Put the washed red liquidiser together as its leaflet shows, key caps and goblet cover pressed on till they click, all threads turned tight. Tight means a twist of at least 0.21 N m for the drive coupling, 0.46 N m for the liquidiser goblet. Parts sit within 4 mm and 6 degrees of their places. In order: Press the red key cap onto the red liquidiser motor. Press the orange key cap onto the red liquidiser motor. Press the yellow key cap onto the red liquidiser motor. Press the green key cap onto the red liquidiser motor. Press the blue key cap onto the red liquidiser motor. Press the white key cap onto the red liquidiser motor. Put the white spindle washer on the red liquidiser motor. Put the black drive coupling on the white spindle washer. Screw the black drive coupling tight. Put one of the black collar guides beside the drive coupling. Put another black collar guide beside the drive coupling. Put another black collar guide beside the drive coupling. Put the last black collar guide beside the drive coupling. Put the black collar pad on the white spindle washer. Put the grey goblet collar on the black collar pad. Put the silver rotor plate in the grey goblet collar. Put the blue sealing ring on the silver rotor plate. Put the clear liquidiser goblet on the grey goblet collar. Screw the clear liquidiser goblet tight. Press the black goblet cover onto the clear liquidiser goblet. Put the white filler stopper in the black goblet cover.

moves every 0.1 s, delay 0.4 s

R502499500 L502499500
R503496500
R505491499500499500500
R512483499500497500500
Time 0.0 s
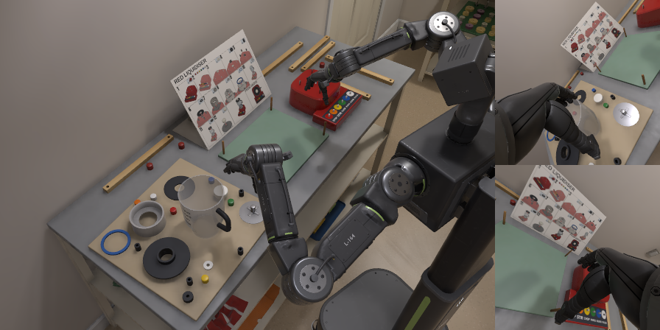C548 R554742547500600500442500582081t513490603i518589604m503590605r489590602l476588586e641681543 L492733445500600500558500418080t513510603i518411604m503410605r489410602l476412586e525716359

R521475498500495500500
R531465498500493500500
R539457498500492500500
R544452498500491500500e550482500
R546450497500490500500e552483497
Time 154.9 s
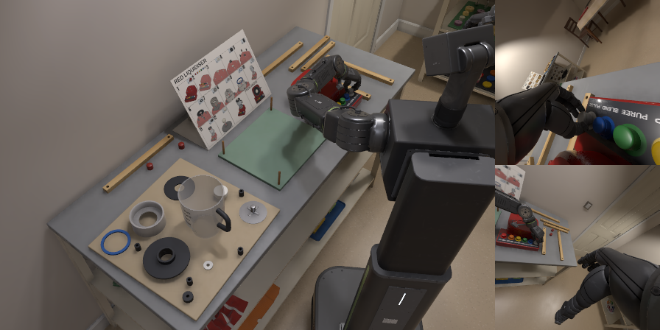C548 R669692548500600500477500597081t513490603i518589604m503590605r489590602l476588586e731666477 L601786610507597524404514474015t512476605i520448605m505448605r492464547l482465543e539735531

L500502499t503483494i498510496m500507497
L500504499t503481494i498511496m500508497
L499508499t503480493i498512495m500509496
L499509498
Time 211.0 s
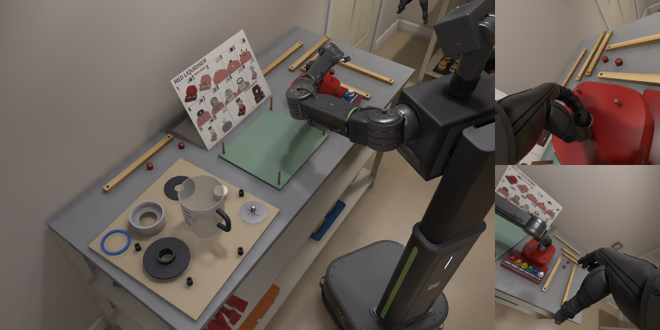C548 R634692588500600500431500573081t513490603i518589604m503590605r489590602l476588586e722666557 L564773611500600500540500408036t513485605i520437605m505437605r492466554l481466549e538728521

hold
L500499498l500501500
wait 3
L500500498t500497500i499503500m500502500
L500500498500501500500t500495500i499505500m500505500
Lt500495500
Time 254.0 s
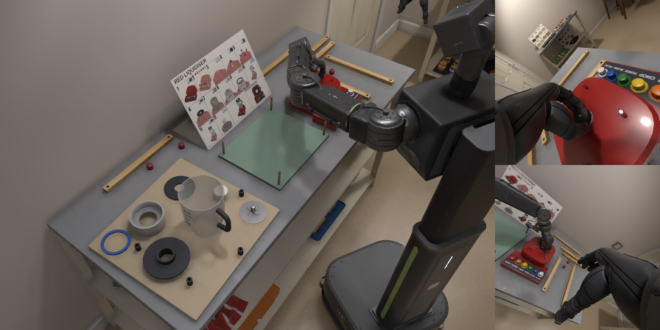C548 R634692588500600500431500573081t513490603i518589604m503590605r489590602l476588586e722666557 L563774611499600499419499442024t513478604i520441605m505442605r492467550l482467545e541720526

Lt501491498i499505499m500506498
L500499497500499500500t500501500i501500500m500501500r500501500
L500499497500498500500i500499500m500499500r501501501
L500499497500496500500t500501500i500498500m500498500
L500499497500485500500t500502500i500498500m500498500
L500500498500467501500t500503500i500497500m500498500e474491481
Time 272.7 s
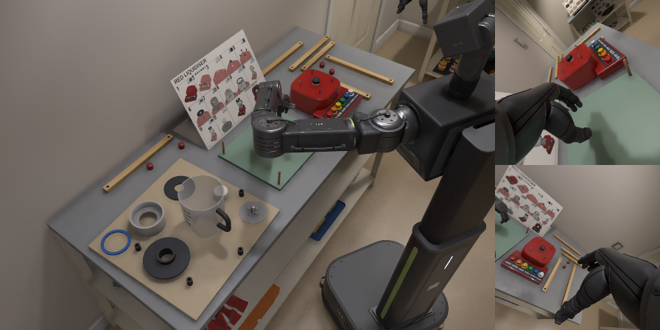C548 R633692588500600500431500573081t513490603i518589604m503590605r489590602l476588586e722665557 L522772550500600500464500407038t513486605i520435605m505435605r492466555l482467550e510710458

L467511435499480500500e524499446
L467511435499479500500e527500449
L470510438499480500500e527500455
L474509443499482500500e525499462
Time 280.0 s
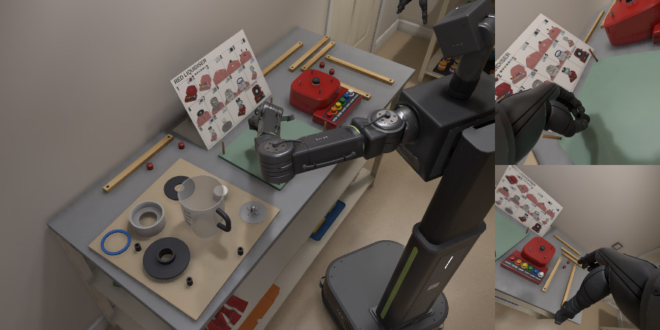C548 R633692588500600500431500573081t513490603i518589604m503590605r489590602l476588586e722666557 L509775540500600499534499406011t513472604i520449605m505448605r492465547l482465543e511710448

L538483562
L539483562
L540484562
L541486562501499500500
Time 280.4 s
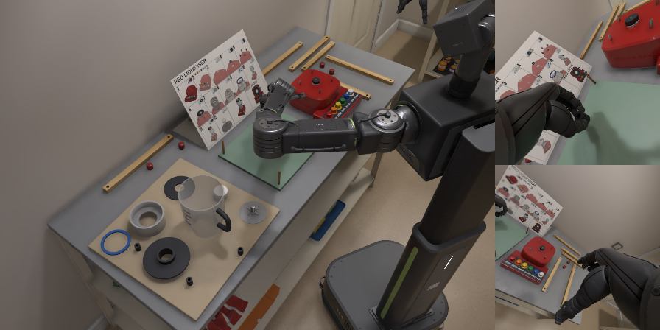C548 R633692588500600500431500573081t513490603i518589604m503590605r489590602l476588586e722665557 L518769559500600499533499406011t513472604i520449605m505448605r492464547l482465542e509709465

L541489562e528496567
L541492562e534497567
L541494563e539497563
L541497563
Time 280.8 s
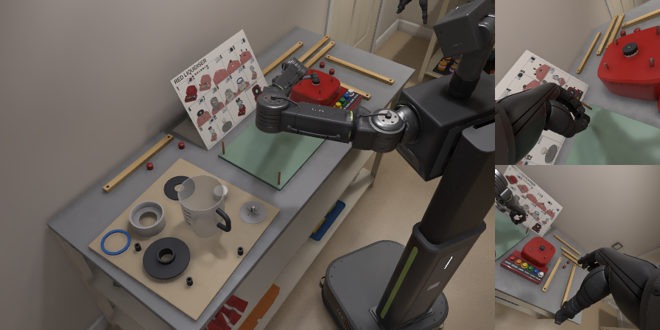C548 R633692588500600500431500573081t513490603i518589604m503590605r489590602l476588586e722665557 L532764581500600499533499406011t513472604i520449606m506448605r492464547l482465542e514706492

L540499562
L539501561501499500500
L536502556
L530504547
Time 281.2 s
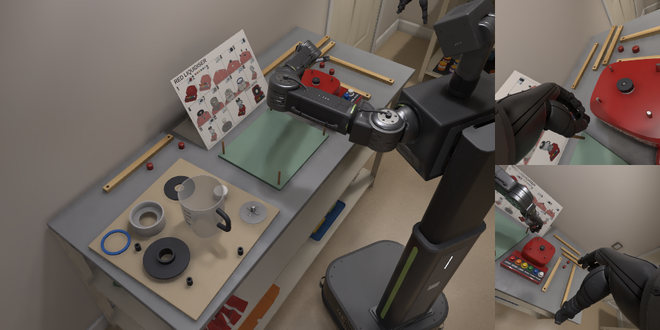C548 R633692588500600500431500573081t513490603i518589604m503590605r489590602l476588586e722666557 L545762602500600499534499406011t513472604i520449606m506448605r492464547l482465542e526705513

L522507533
L512511518
L504512506
hold
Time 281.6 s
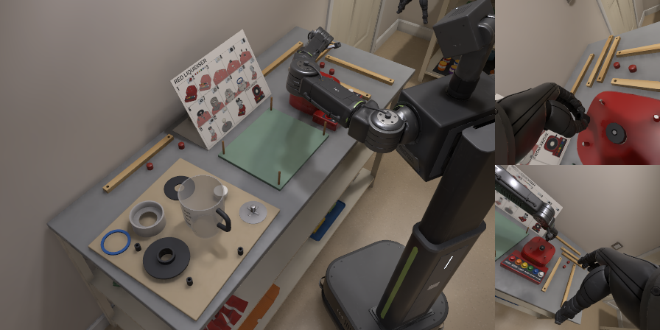C548 R633692588500600500431500573081t513490603i518589604m503590605r489590602l476588586e722666557 L558762621501600498535498406010t513472604i520449606m506448605r492464547l482465542e544708529

hold
hold
hold
L500500499
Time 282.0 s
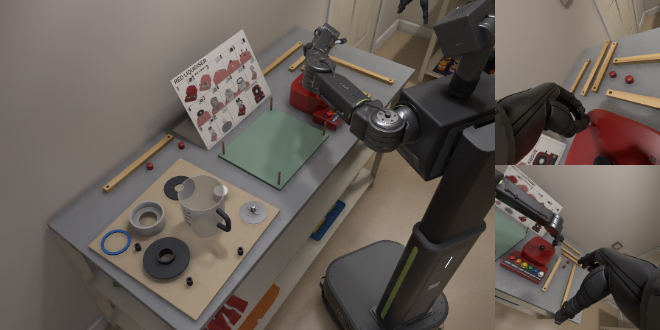C548 R634692588500600500431500573081t513490603i518589604m503590605r489590602l476588586e722666557 L562765628500600499535499406010t513472604i520449606m506448605r492464547l482465542e551711533

hold
hold
L499503497t499491497i499506497
L498507495
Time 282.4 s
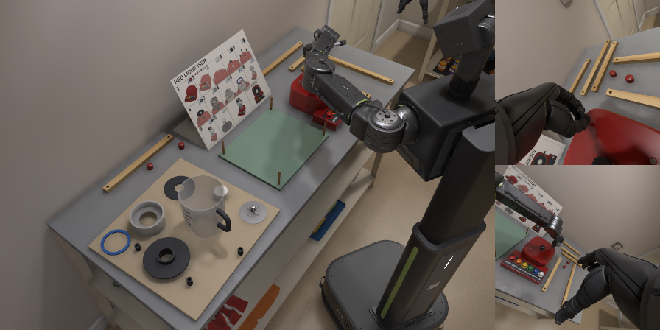C548 R634692588500600500431500573081t513490603i518589604m503590605r489590602l476588586e722666557 L562766628500600500535500406010t513472604i520449606m506448605r492464547l482465542e550712533

L498510495
L499511496
L499511498t501495499i500504499m500502499
L500512498
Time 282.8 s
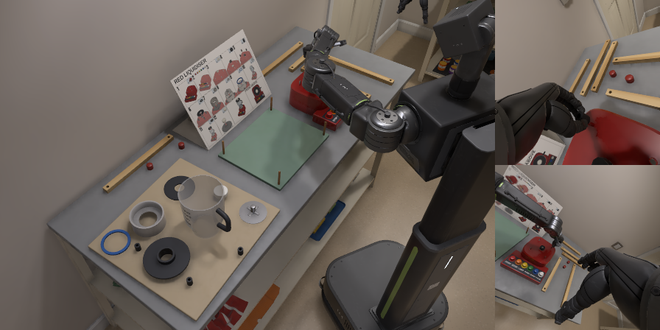C548 R634692588500600500431500573081t513490603i518589604m503590605r489590602l476588586e722666557 L562767628500600500535500406010t512472604i520449605m506448605r492464547l482465542e550712533

L500512499e506504503
L500511498t501494498l500500501
hold
L500503498
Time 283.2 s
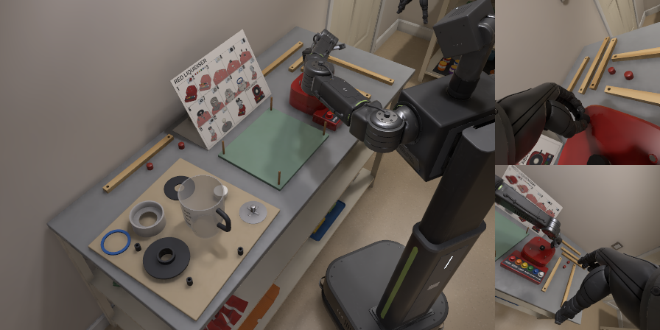C548 R633692588500600500431500573081t513490603i518589604m503590605r489590602l476588586e722666557 L562770627500600500535500406011t512472604i520449605m506448605r492464547l482465542e550714533

hold
hold
Lt500495499i499503499
Lt500498500i500501500m500501500
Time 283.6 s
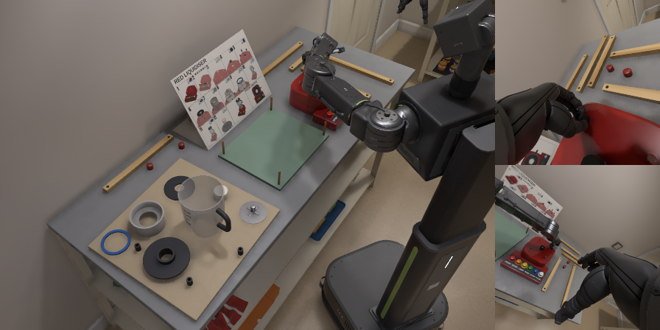C548 R634692588500600500431500573081t513490603i518589604m503590605r489590602l476588586e722666557 L562773627500600500535500406011t513473604i520449605m506448605r492464547l481465543e551715533

Lt500501500i500499500m500499500
Lt500501500i500498500m500498500
Lt500502500i500498500m500498500
Lt500502500i500497500m500497500
Lt500504500i500496500m500496500
Li500496500m500496500r500500502l501501502
Lt500503500i500496500r500501503l500501503
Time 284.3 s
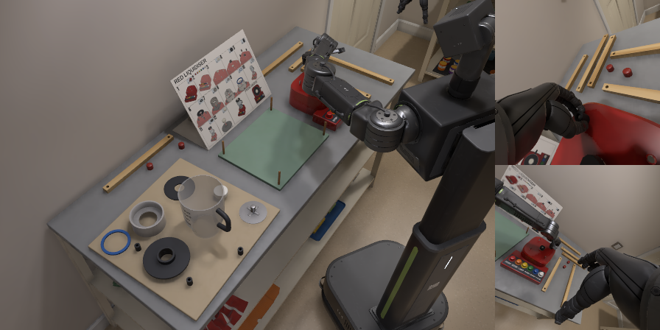C548 R633692588500600500431500573081t513490603i518589604m503590605r489590602l476588586e722666557 L562774627500600500535500406015t512474604i520447605m506447605r492464547l481465543e551715533

Lt500502500r500502506l500502504
L499498498l500500503
L500491498r500500503l500500501
L499484498r500500502l500500501
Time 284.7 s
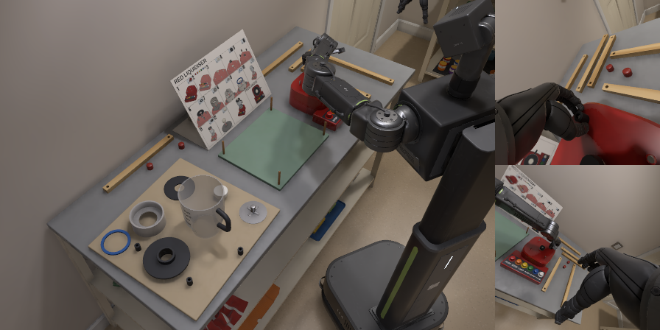C548 R633692588500600500431500573081t513490603i518589604m503590605r489590602l476588586e722666557 L562774627500600500535500406022t512478604i520444605m506443605r492464548l482465544e551715533

L497481494500499500500r500500502l500500501
L492483487l501501502
L483486474500497500500l501501502
L474487461500495500500
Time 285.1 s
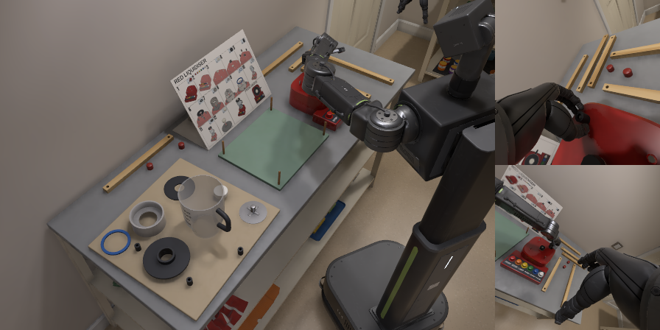C548 R633692588500600500431500573081t513490603i518589604m503590605r489590602l476588586e722666557 L562772627500600500535500406025t512479604i520442605m506442605r492466553l481466548e551714533

L466487449500494500500
L462487442500493500500e450485455
L460487438499493500500
L459488437499492500500
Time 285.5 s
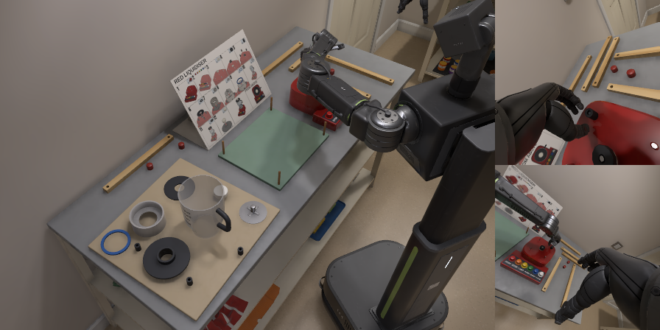C548 R634692588500600500431500573081t513490603i518589604m503590605r489590602l476588586e722666557 L559767623500600500537500407025t512479604i521442605m506442605r492466555l482467550e546711530

L459488437499492499500
L459488438499492499500
L459488437499492499500e470494442
L460488437499492500500e475492441
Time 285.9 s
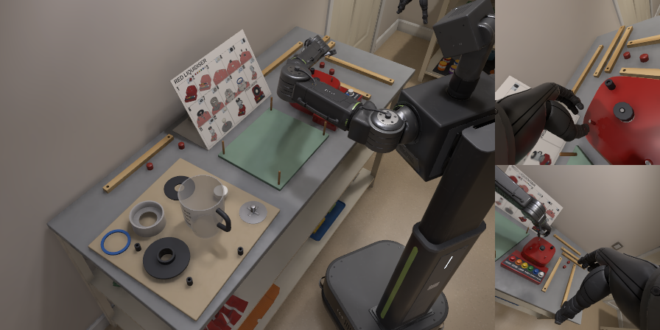C548 R633692588500600500431500573081t513490603i518589604m503590605r489590602l476588586e722666557 L547763606499600501544501410025t512479604i521442605m506442605r492466555l482467550e530707517

L460488437499492500500
L461489436498492500500
L462488437499492500500
L462488436499491500500
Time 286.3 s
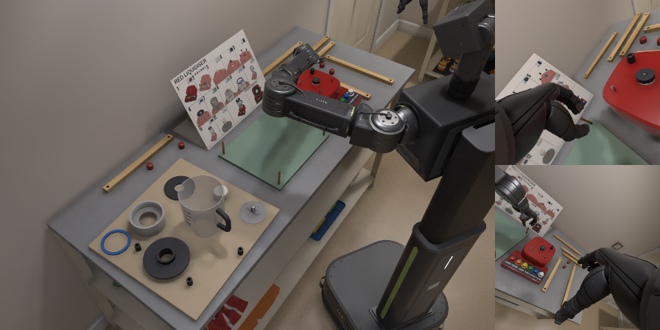C548 R633692588500600500431500573081t513490603i518589604m503590605r489590602l476588586e722666557 L533759586500600501552501414025t512479604i521442605m506442605r492466555l482467550e517705498

L462488436499491500500
L463488436499491500500
L463488436499491500500
L464488435499491500500
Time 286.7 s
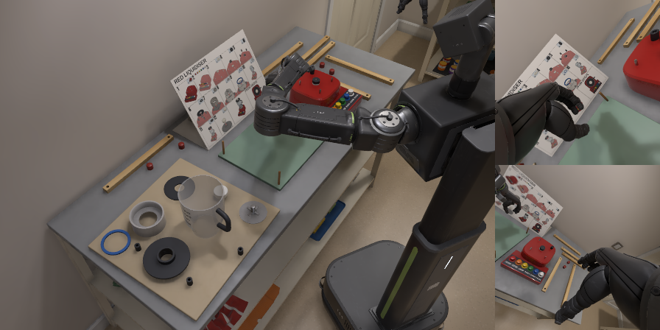C548 R633692588500600500431500573081t513490603i518589604m503590605r489590602l476588586e722666557 L519755564500600501560501420025t512479604i521442605m506442605r492466555l482467550e510704472

L464488435499491500500
L465489434499491500500
L465490434499490500500
L466490434499490500500e524513448
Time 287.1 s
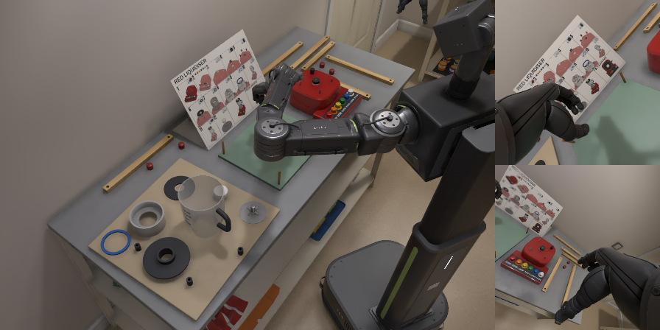C548 R633692588500600500431500573081t513490603i518589604m503590605r489590602l476588586e722666557 L508752547500600501567501425025t512479604i521442605m506442605r492466555l482467550e510706456

L467490433499489500500e526515452
L468491433499489500500e528513454
L469492433500488500500e529504458
L469493433500488500500e530493460
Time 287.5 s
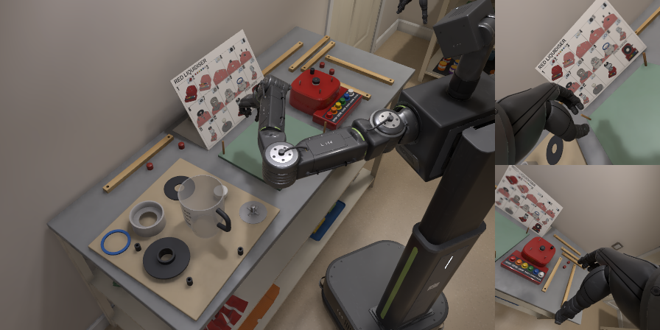C548 R633692588500600500431500573081t513490603i518589604m503590605r489590602l476588586e722666557 L497749526500600500574500433025t512479604i521442605m506442605r492466555l482467550e515709436

L470493432499488500500e531489462
L471493431499487500500e530490467
L472493431499487501500e529497472
L473495431499486501500
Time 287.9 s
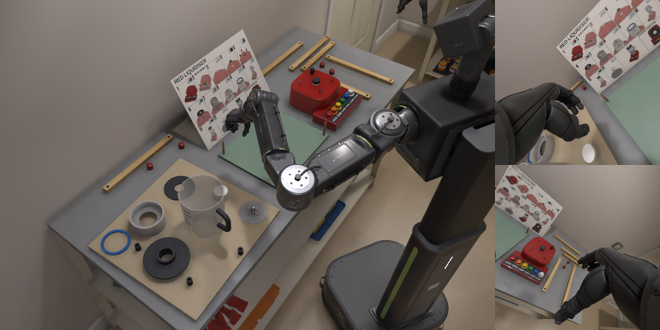C548 R633692588500600500431500573081t513490603i518589604m503590605r489590602l476588586e722666557 L486746505500600500582500442025t512479604i521442605m506442605r492466555l482467550e524713420

L474496431500486501500
L475498430500485500500
L476499430500485500500
L477500429499484500500
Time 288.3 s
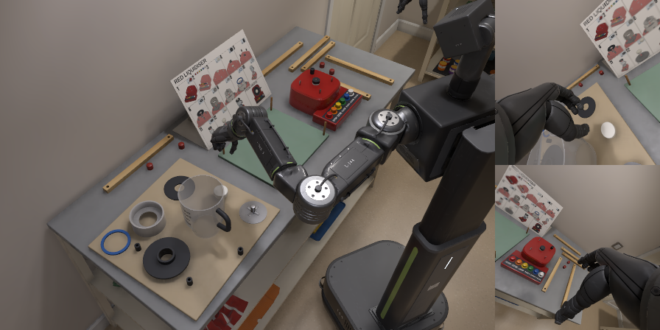C548 R633692588500600500431500573081t513490603i518589604m503590605r489590602l476588586e722665557 L475744481500600500590500456025t512479604i521442605m506442605r492466555l482467550e536710407

L479501429499484501500e517503489
L480502429499483501500
L481503429499483501500t500501500
L481504429500482500500
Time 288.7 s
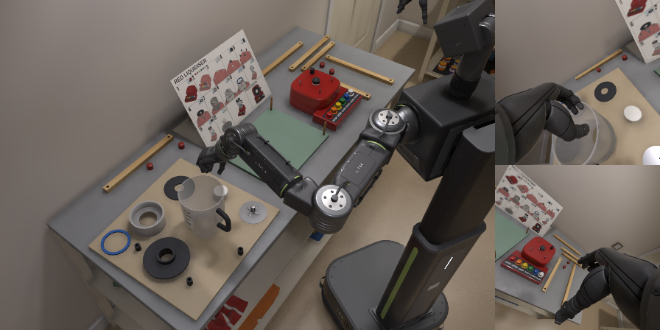C548 R633692588500600500431500573081t513490603i518589604m503590605r489590602l476588586e722665557 L467744461501600500595500469025t512479604i521442605m506442605r492466555l482467550e542711402

L482508429499483500500
L482512430499482500500
L483520432499483501500e501508500
L484527437499484501500
